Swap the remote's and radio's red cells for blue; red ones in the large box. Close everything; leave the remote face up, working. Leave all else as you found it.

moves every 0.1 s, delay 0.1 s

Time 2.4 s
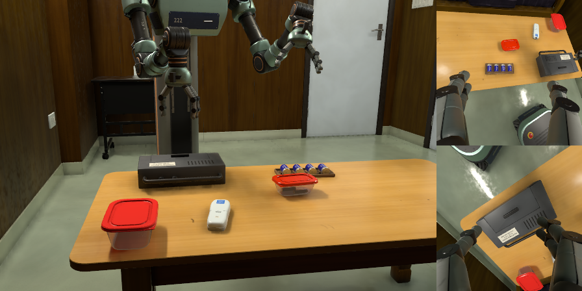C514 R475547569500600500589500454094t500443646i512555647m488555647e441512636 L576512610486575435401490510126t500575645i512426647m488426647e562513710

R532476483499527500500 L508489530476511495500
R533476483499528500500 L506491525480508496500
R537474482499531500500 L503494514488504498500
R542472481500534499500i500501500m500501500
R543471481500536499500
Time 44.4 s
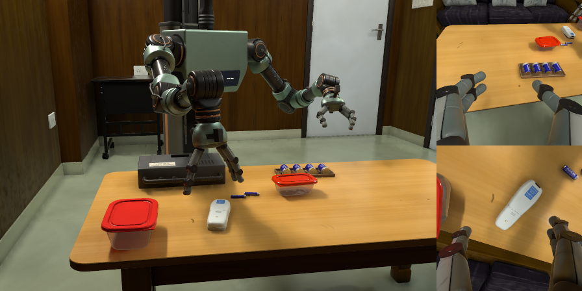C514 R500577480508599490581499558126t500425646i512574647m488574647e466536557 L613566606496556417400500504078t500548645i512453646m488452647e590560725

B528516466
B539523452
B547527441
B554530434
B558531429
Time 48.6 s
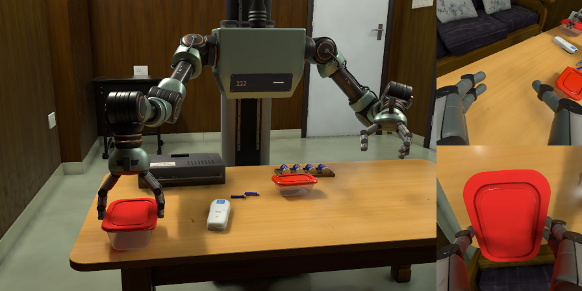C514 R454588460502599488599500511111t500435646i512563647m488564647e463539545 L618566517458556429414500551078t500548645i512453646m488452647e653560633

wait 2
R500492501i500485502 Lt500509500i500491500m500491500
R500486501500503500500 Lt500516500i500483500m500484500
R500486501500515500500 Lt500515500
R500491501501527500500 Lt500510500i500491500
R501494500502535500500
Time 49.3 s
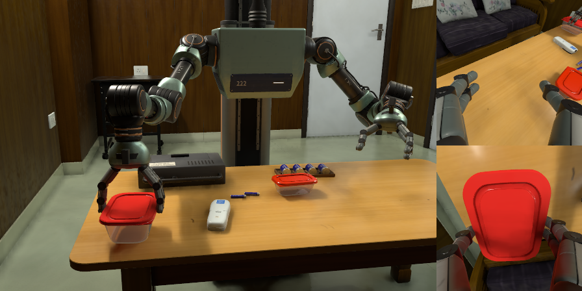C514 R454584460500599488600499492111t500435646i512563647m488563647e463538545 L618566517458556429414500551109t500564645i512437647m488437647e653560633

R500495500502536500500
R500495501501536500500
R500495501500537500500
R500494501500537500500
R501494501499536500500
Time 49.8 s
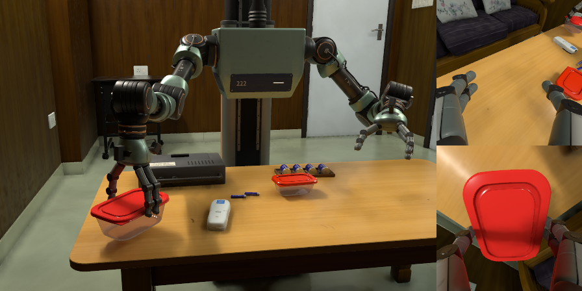C514 R454582460494600493575500434111t500435646i512563647m488563647e466535542 L618566517458556429414500551112t500566645i512436647m488437647e653560633

R501495501499536501500
R501495501499534501500
R500496500499522501500
hold
hold
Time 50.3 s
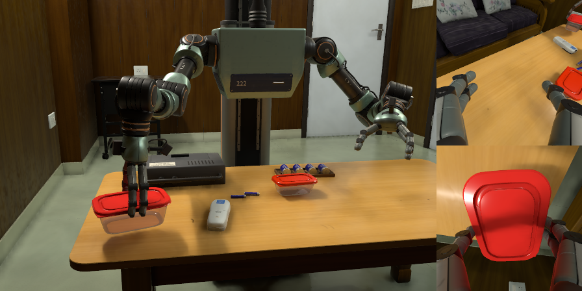C514 R455580460489599495538499407111t500435646i512563647m488563647e468533541 L618566517458556429414500551112t500566645i512436647m488437647e653560633

hold
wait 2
R500499502 L500499502
hold
hold
R500498501
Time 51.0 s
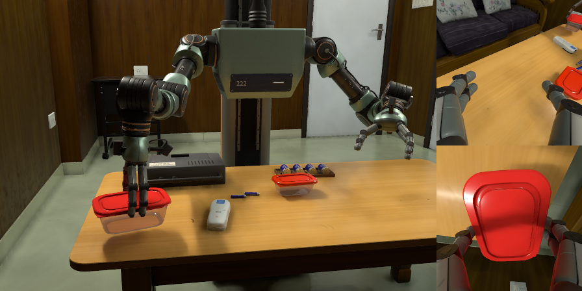C514 R455580460489599495538499408111t500435646i512563647m488563647e468534541 L618566517458556429414500551112t500566645i512436647m488437647e654560633

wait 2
B500500499
B500500497
B499500495
B499500494
B499500492
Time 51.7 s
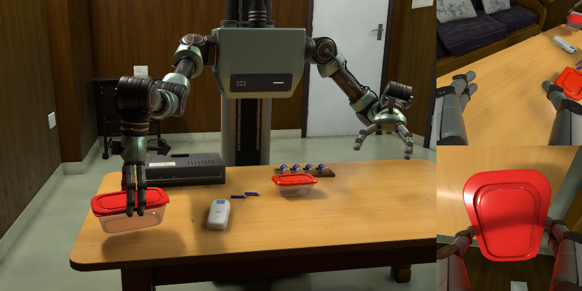C514 R453580461489599495538499407111t500435646i512563647m488563647e467534542 L616566517457556429414500552112t500566645i512436647m488437647e654560632

B499500490
B499501488
B499501487
B499501486
B499500485
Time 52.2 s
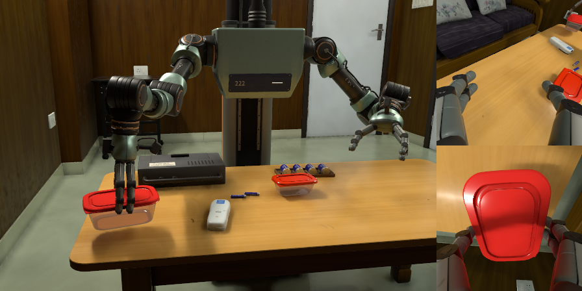C514 R446580465489599495534499406111t500435646i512563647m488563647e463534546 L612566514454556431417500555112t500566645i512436647m488437647e653560628

B499501483
B499501482
B498501482
B498500482
B498501481
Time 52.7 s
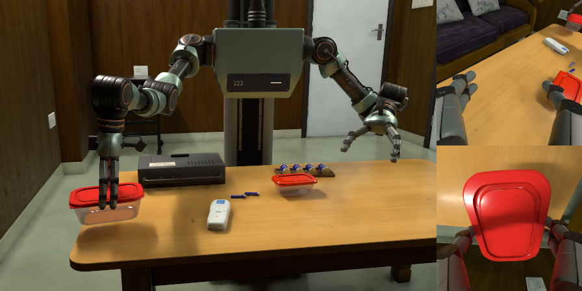C514 R436580471489599496528499404111t500435646i512563647m488563647e457534552 L604566511450556434420500560112t500566645i512436647m488437647e653560621

B499501481
B499501482
B499501482
B498501483
B498500484
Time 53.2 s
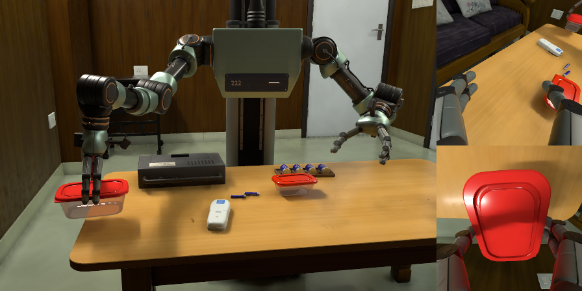C514 R425580479489599497522499402111t500435646i512563647m488563647e452534558 L596566507446556437424500565112t500566645i512436647m488437647e652560615

B499500484
B499501485
B499501487
B499501489
B499500490
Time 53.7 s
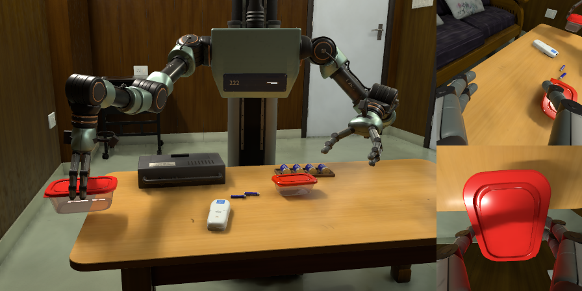C514 R418580486488599497517499401111t500435646i512563647m488563647e448534563 L589566505443556440428500569112t500566645i512436647m488437647e650560610

B499500492
B500500494
B500500495
hold
B499500495
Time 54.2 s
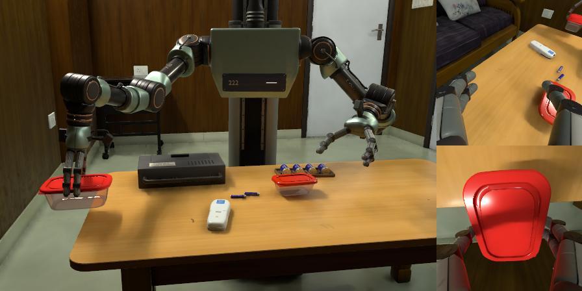C514 R414580489488599498514499401111t500435646i512563647m488563647e447534565 L586566504441556442429500571112t500566645i512436647m488437647e650560607

B499501484
B497502466
B496503449
B495503438
B495503436
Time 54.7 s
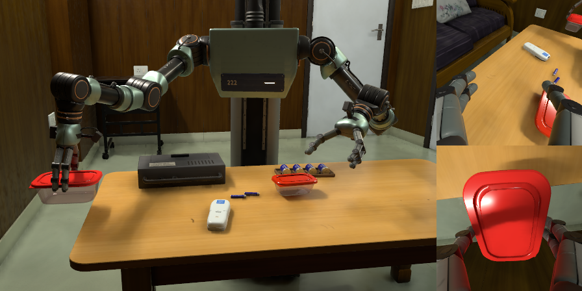C514 R399580505488599499503499400111t500435646i512563647m488563647e438534579 L571566501435556448437500578112t500566645i512436647m488437647e645560595

B495502441
Rt500517502i500484502 B496502454
B498501471
hold
hold
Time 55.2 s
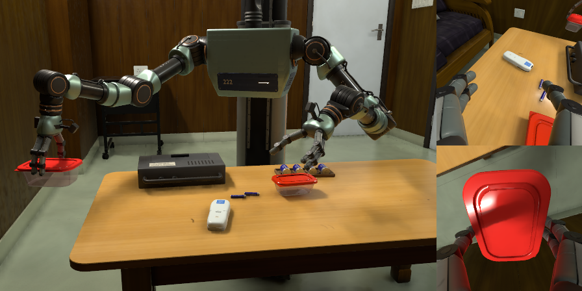C514 R379580531488599501487499401111t500435646i512563647m488563647e431534595 L549566500428556459451500587112t500566645i512436647m488437647e638560582

hold
hold
R520499494 L482506500500506501500
R540501487 L463514499501512502500
R553503481 L449520498501515503500
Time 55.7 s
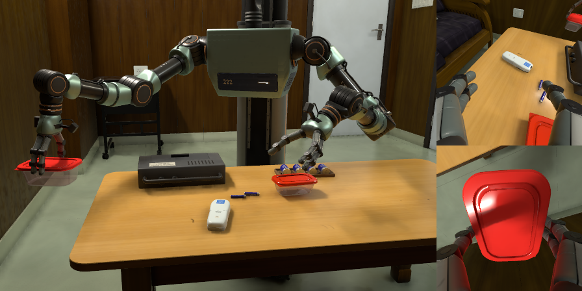C514 R385580529488599500488499401111t500435646i512563647m488563647e435538594 L545568499425555463455499589112t500566645i512436647m488437647e626568581

R552502482 L448520498501516503500
R554500481 L447519499500516505500
R554501482 L448519499500516506500
R556501481 L446520499499515506500
R554501481 L447520499499515507500
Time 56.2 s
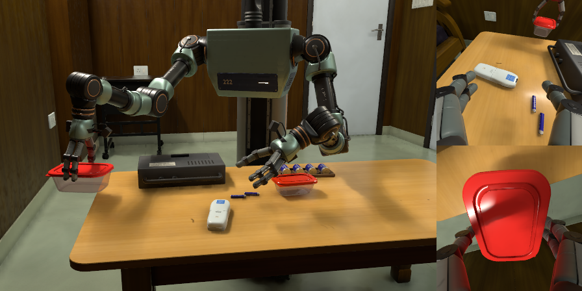C514 R411582519488599501488499401111t500435646i512563647m488563647e451544589 L518579499414549486482496598112t500566645i512436647m488437647e593575577

R555501480 L446520499498515508500
R554502481 L448521499498514509500
R552501482 L450519499498512509500
R548500484 L454518499498511509500
R548501484 L463514499498509507500
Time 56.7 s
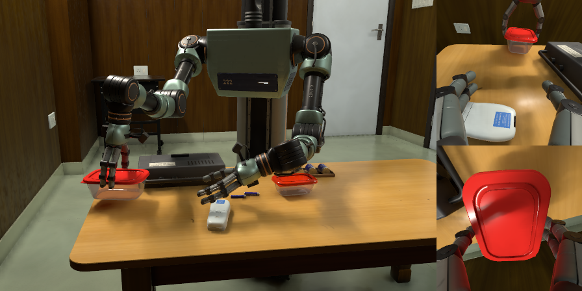C514 R439583509488599501487499401111t500435646i512563647m488563647e467543583 L491589499407535508507498600112t500566645i512436647m488437647e572567567

R547502484 L482507500
R541505486 L490503501
R525510492 L485504503
R508511498 L474506504
R500507501 L470506504
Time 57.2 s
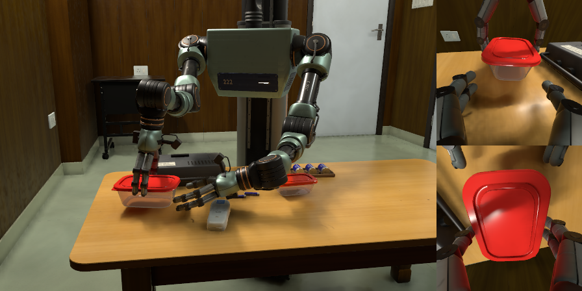C514 R457586502488599501487500401111t500435646i512563647m488563647e476539580 L479593499406531513513500599112t500566645i512436647m488437647e565563564

L473505504
L479504503
L486503503
hold
R500498501500501500500
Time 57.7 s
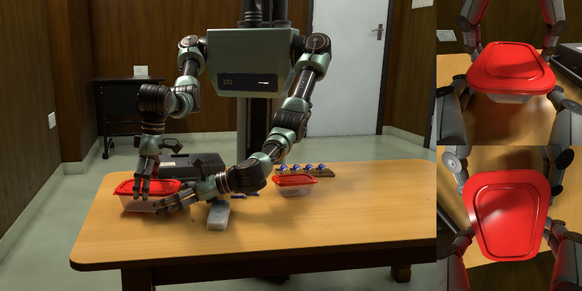C514 R457588502488599501488499401111t500435646i512563647m488563647e476539580 L468596501406531513513500599112t500566645i512436647m488437647e559558562

hold
hold
Lt500494500i500504500m500503500
Lm500504500
Li500504500m500504500
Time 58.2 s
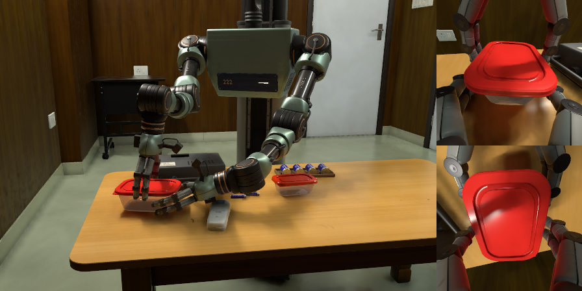C514 R456588502488599501487499401111t500435646i512563647m488563647e476539580 L468596501406531513513500599106t500562646i512439647m488439647e559558562

Lt500497500i500505500m500504500
Li500505500m500504500
Lt500498500i500505500m500504500
Lt500498500i500505500m500505500
Lt500497500i500505500m500505500
Lt500497500i500505500m500505500
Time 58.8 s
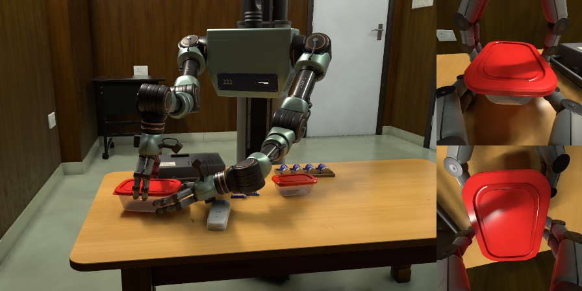C514 R456588502488599501487499401111t500435646i512563647m488563647e476539580 L468596501406531512513500599094t500557646i512446647m488446647e559558562

Lt500497500i500501500m500505500
Lt500497500i500499500m500505500
Lt500496500i500499500m500505500
Lt500498500m500505500
Lt500495500i500505500
Lt500481500i500516501m500514500
Lt500467497i500526499m500525498
Lt500463494i500528498m500528496
